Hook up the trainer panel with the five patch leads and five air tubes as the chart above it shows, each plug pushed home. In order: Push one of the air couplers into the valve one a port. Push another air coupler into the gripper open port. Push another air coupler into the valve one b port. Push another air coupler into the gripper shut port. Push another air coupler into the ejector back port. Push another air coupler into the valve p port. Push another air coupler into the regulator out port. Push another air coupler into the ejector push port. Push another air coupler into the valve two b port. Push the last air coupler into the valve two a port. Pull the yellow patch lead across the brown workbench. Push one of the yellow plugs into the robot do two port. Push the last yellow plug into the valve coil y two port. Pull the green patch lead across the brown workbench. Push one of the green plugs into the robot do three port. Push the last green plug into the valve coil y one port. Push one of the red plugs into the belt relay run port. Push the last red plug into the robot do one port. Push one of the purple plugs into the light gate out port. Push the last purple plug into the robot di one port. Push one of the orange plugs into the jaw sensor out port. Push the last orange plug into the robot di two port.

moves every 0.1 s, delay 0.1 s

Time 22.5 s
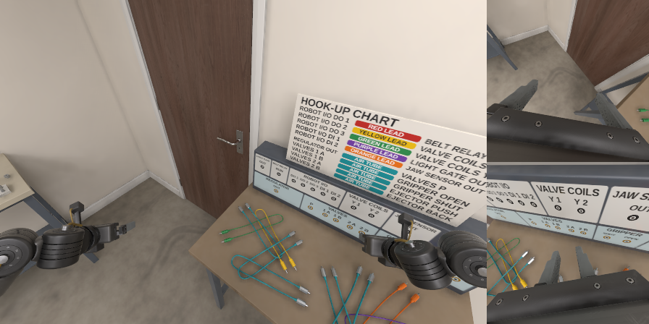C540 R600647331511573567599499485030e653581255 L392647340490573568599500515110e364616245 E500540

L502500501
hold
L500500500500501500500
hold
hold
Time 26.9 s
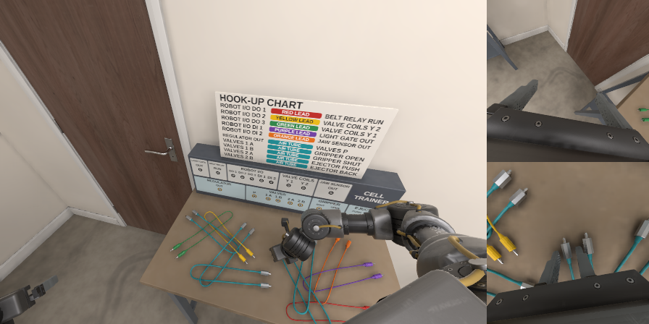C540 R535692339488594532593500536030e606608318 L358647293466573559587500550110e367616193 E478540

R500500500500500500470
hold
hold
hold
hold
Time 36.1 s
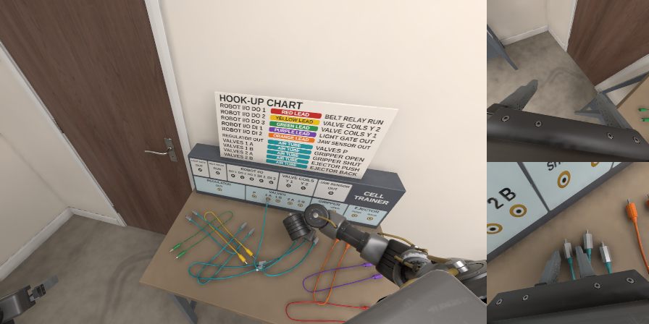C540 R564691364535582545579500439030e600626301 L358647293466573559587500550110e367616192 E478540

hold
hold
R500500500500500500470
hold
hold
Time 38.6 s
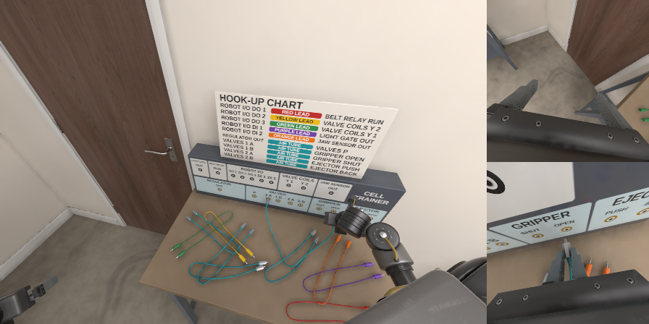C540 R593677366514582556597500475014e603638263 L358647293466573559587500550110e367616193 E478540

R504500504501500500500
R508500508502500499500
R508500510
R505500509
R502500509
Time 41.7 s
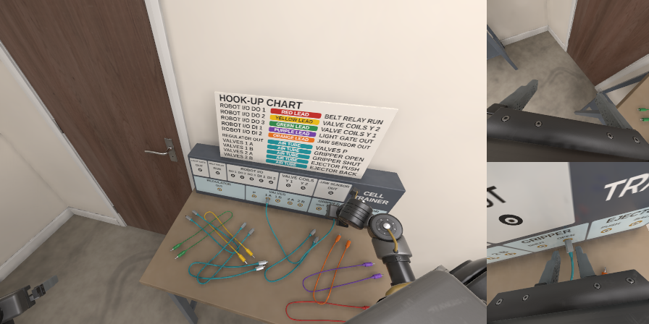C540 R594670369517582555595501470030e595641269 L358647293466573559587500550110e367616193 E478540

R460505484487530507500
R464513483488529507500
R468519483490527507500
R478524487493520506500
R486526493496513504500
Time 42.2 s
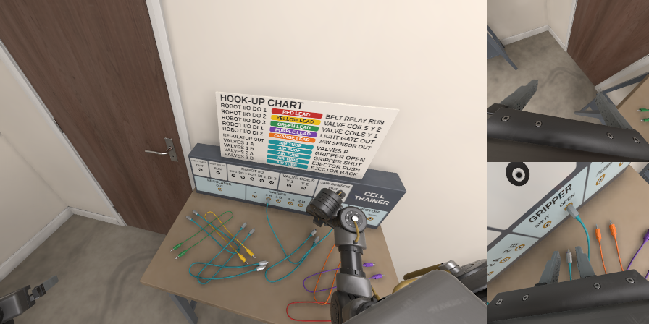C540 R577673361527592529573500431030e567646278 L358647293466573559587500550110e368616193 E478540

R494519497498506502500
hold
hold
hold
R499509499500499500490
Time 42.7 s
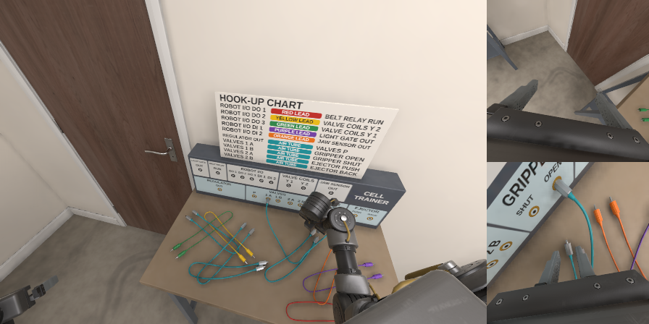C540 R573680360527594522564500423030e569646278 L358647293466573559587500550110e367616193 E478540

R498518499500498500500
R499525499
R500524500500498501500
R501520500
R500516500
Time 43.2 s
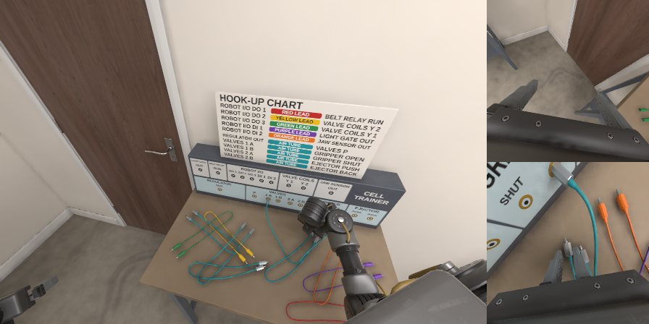C540 R573688359526594523566500424020e577645278 L358647293466573559587500550110e367616193 E478540

R500510499
hold
hold
hold
hold
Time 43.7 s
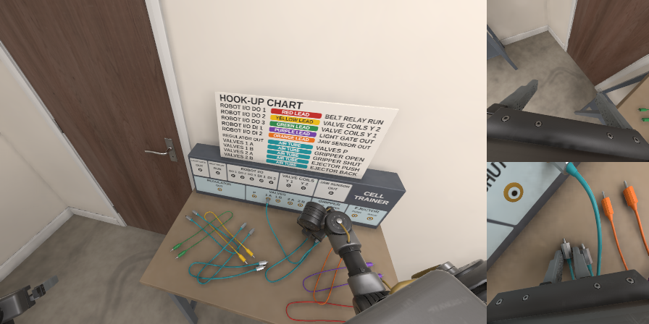C540 R573692359525594523566500425020e581644278 L358647293466573559587500550110e367616193 E478540

R500500500500500500480
hold
hold
hold
R498492501
R495477503500499500500
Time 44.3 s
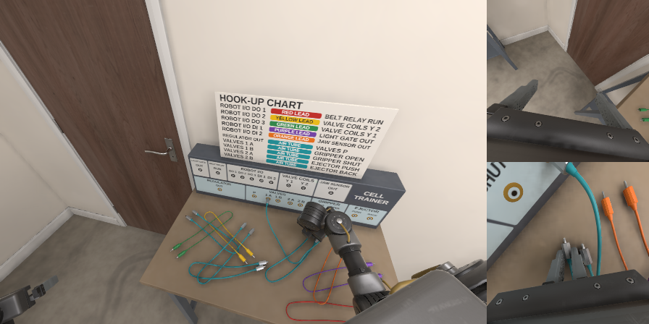C540 R573692359525594523566500425014e581644278 L358647293466573559587500550110e367616193 E478540

R490460505500495500500e450508505
R486449506500490499500e437505509
R479448508500485499500e435500514
R469454512500482499500
R458467517500479499500
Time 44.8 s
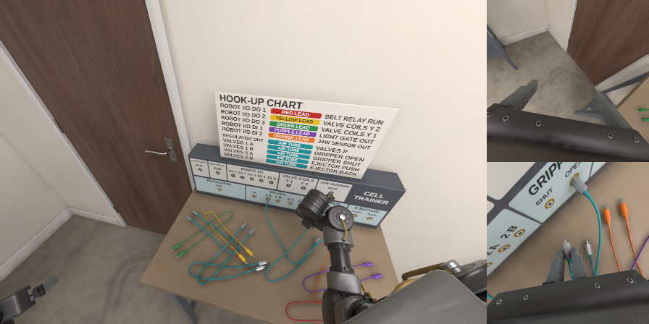C540 R568675362522594526574501433014e559646280 L358647293466573559587500550110e367616193 E478540

R450482521500478499500
R445494523500478500500
R444501524500479500500
R450508525500481500500
R462520525500486501500
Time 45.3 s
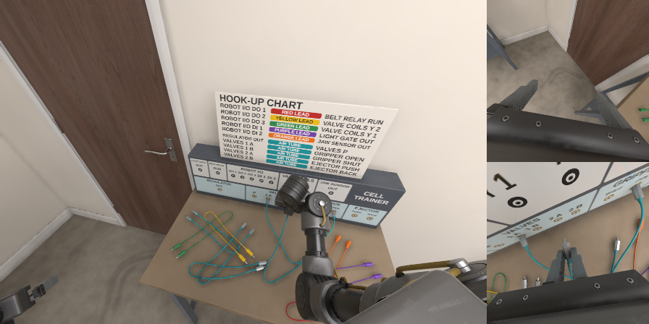C540 R545666371513594532593500462014e547642290 L358647293466573559587500550110e367616193 E478540

R478528521500491501500
R493529517
R501523511
hold
hold
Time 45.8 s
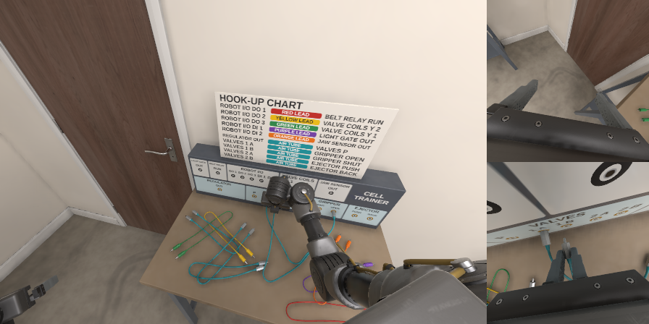C540 R534677380509594533597499476014e560638300 L358647293466573559587500550110e367616193 E478540

hold
R500500499
hold
hold
hold
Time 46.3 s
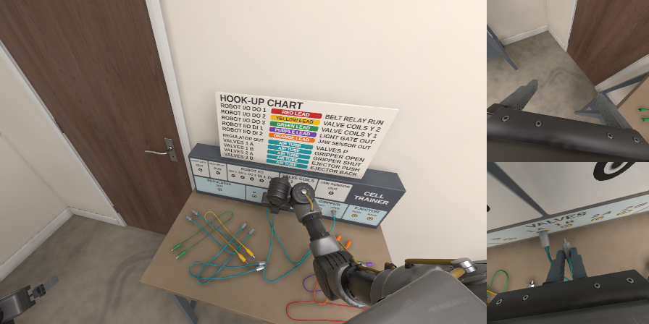C540 R535678380509594534597500476014e562638300 L358647293466573559587500550110e368616193 E478540

R501500500
R501500500
hold
hold
R505500504501500500500
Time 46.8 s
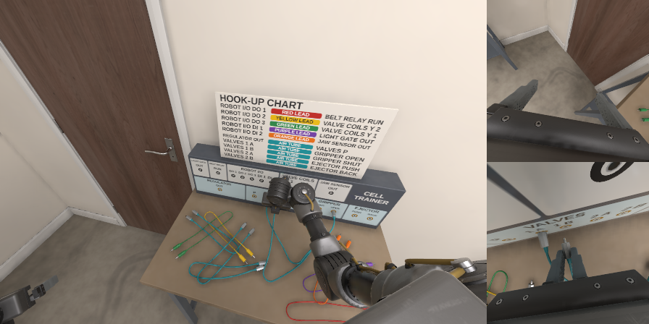C540 R535678381509594534597500476014e562638300 L358647293466573559587500550110e367616193 E478540

R508500508502500500500
R509500510
R505500510
R504500510
R502499509
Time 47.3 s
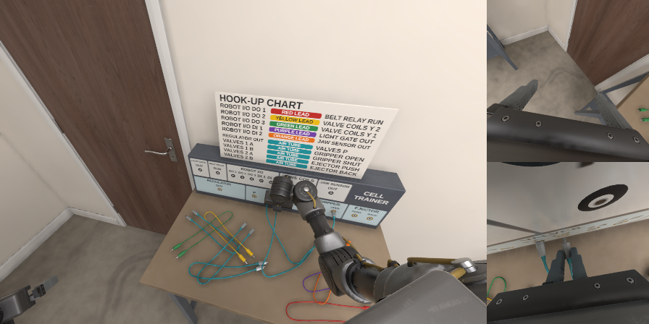C540 R538678384509593535597500476014e566637302 L358647293466573559587500550110e367616193 E478540

R502500505e504495508
hold
hold
hold
hold
R502500506
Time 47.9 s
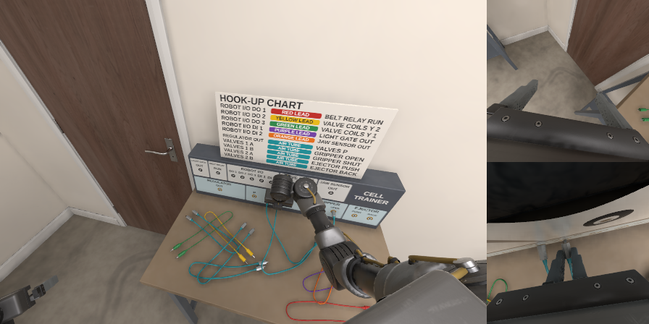C540 R538678386508593535597500476014e567635305 L358647293466573559587500550110e367616193 E478540

R503500510
R504500512
R504500512
hold
hold
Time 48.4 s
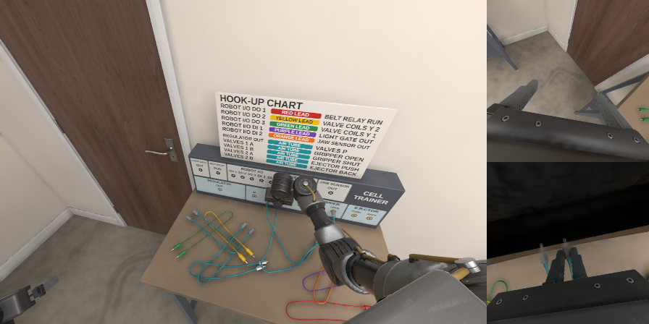C540 R539678388508594534597500476014e567634308 L358647293466573560587500550110e368616194 E478540

R502500505
R501500501
R501500500
hold
R501500500
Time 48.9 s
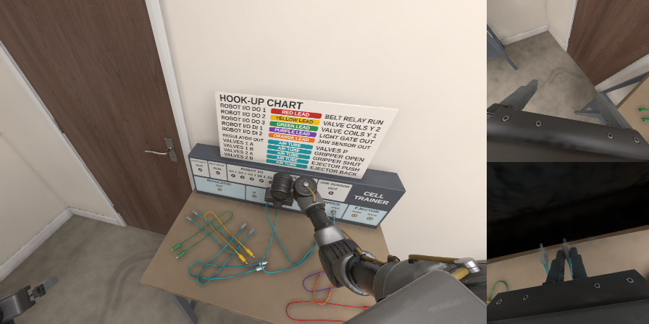C540 R538678387508593534597500476014e566635306 L358647293466573559587500550110e367616193 E478540

hold
hold
R501500500500500500516
hold
hold
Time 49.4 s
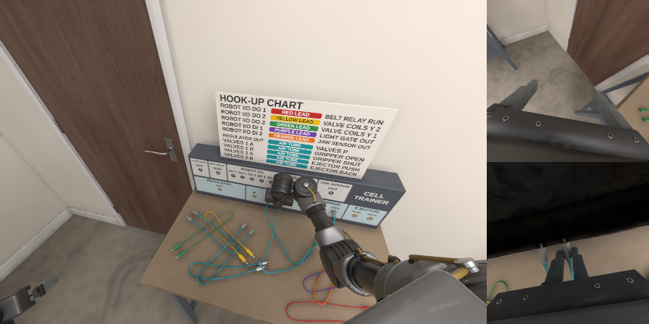C540 R539678387508593535597500476024e567635306 L358647293466573559587500550110e367616193 E478540

hold
R499492496
R498478490
R508472481500504500500
R527477471500509499500
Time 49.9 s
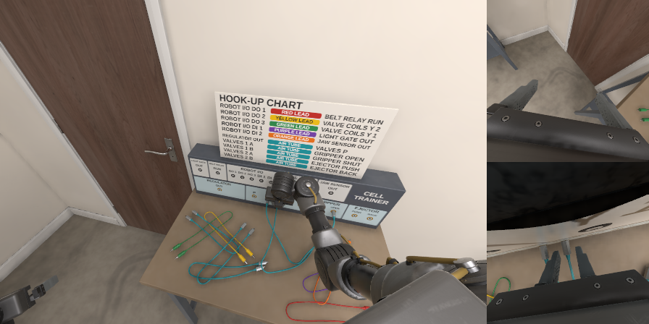C540 R538673385508593535597501476030e563636304 L358647293466573559587500550110e367616192 E478540

R545488462499515499500
R553498455499518499500
R555504452499521500500e491515459
R554506452499521500500
R549509455499519500500
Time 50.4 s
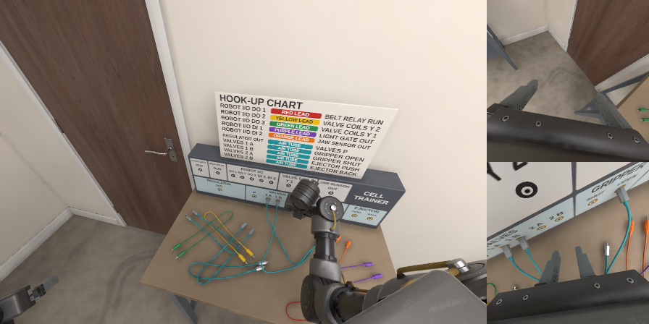C540 R559670366516594531588501452030e550644287 L358647293466573559587500550110e367616193 E478540

R542515461499516499500
R532522471499512499500
R521526482499508500500
R510522491
R503513497
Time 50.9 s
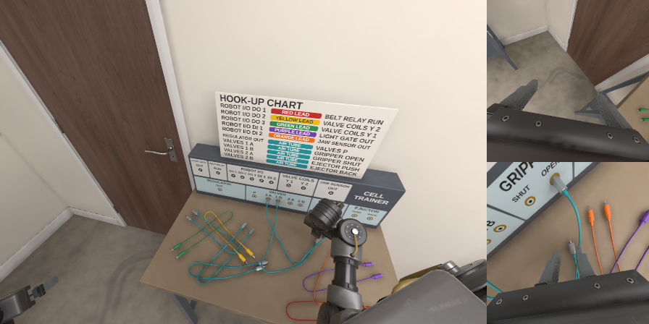C540 R575678352522594526575500434030e557648272 L358647293466573559587500550110e367616193 E478540

hold
hold
hold
hold
hold
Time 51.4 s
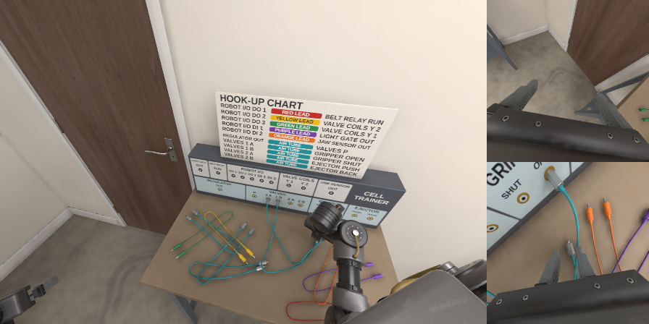C540 R575680351522594526575500434030e561648270 L358647293466573559587500550110e368616193 E478540

hold
R499499500
R499499500
hold
hold
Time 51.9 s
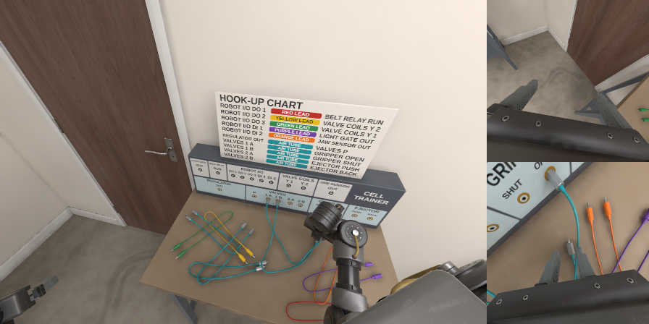C540 R575680351522594526575500434030e561648270 L358647293466573559587500550110e367616193 E478540

R492507506500499500494
R485513510
R486519509500498500500
R494520503
R504515496
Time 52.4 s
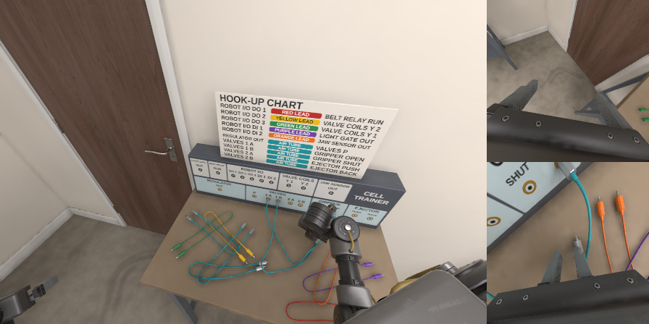C540 R571685354522594526576500436024e568647272 L358647293466573559587500550110e367616193 E478540

R511507491e509500492
R513501489e499502490
R510500491e499502491
R506505495e511499495
R503511498e522496499
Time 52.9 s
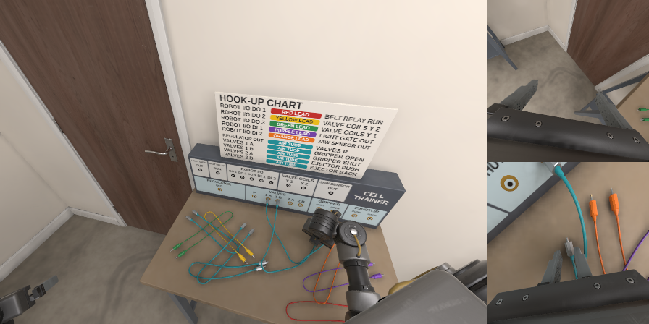C540 R575688351522594526577500436024e573647269 L358647293466573559587500550110e367616193 E478540

R502512499e525495502
R501510499e519496502
Re509498501
hold
hold
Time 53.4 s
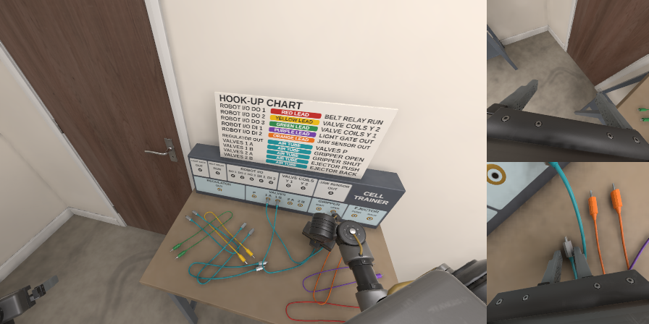C540 R575692350522594526577500436024e582645269 L358647293466573559587500550110e367616193 E478540

hold
hold
R500500500500500500476
R500500500
hold
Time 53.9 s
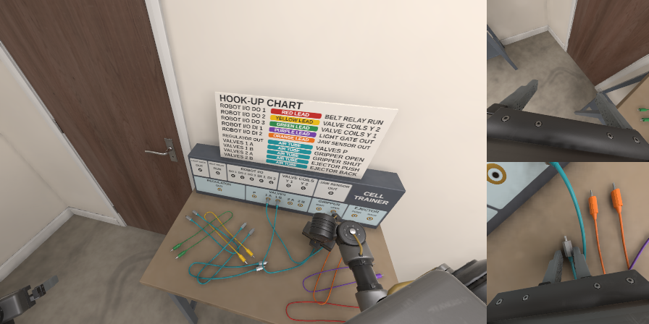C540 R575692350522594526577500436015e581645269 L358647293466573559587500550110e367616193 E478540

hold
R500496501
R500482503
R500467505501498500500
R501453508501493499500
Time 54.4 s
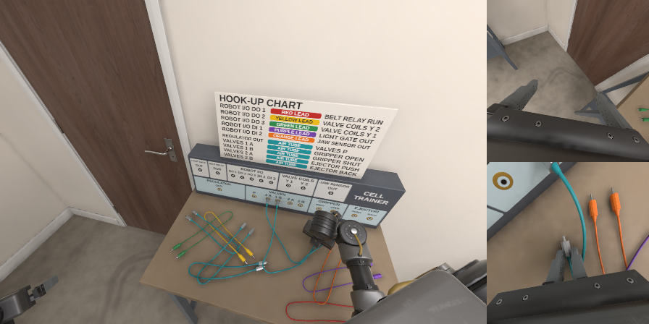C540 R575688351521594527577501436014e577646269 L358647293466573559587500550110e367616193 E478540

R502450512501486497500
R503460521502479497500
R505477529503475497500e484494526
R508497535503475498500e514497521
R508510535503479499500
